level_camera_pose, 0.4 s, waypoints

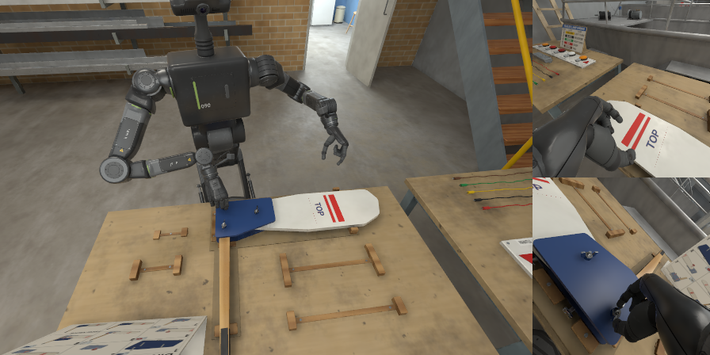R -178 789 639, 1 100 1, 45 0 -89, 9, tips 11 29 124, 17 63 125, 7 44 70, -10 40 62, -21 39 56. L 273 649 769, -32 81 -49, -85 -1 53, 32, tips 15 -14 124, 15 -79 125, 6 -44 75, -10 -41 66, -21 -39 60. Base. Camera 863, 0 70 71, 100 0 0
R456697410501600501545500411009t500500500i500500500m500500500r500500500l500500500 L568662442468581451415499553032t500500500i500500500m500500500r500500500l500500500 B500500500

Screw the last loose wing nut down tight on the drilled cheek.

R455697409500600500501500400000t505506499i499496499m500500498r500501498l500501499 Lt501500500l501500500
